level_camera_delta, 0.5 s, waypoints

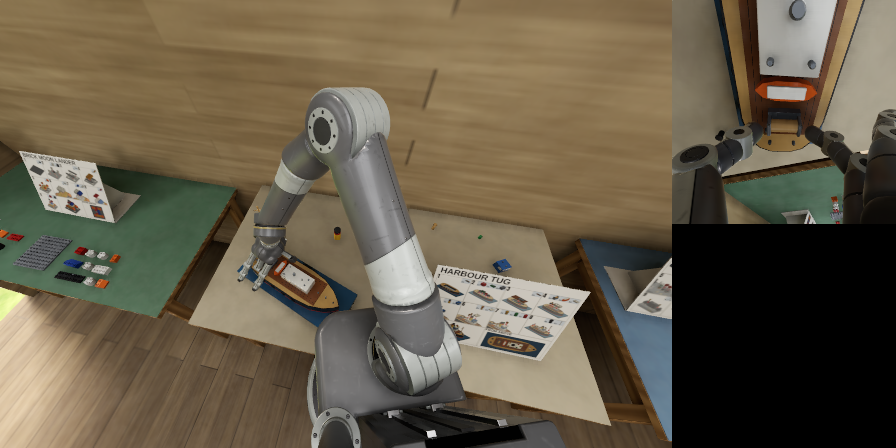R -249 811 407, -24 97 11, -52 -3 -85, 51, tips 0 -38 175, 30 114 166, 0 36 178, -30 118 163. Base. Camera 926, 0 82 57, 100 0 0

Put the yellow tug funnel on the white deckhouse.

R584475554495503493501t500500500i500507494m500500500r500507494 B500500500
